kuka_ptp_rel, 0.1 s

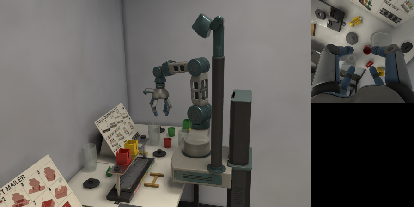R joints 88 -62 -5 113 -2 71 85, 340 -293 264, 2 0 -100, -33 -94 -1, 72, tips 0 -46 158, 46 0 158, 0 46 158, -45 0 158. Torso joints 583. Base. Camera -183 1470 851, 29 -92 -28, -96 -29 -4

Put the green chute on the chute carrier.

PTP_REL {A1 0.77, A2 3.57, A3 2.37, A4 -1.63, A5 -0.08, A6 -0.79, A7 1.59}
GRIP(71.8)
